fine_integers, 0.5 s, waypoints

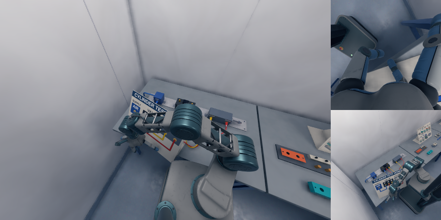R 202 423 825, 0 -1 -100, 100 0 0, 19, tips 0 -19 157, 124 0 138, 0 19 157, -124 0 138. Base. Camera 11 185 1544, 57 18 -80, 30 -96 0
20177,42312,82457,22190,22141,-59,1920,0,-1944,15709,12412,0,13763,0,1875,15740,-12427,0,13789,0,0,0

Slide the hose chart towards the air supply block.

22479,41935,82534,22124,22330,24,1900,0,-1879,15691,12459,0,13717,0,1860,15678,-12470,0,13745,1,0,1
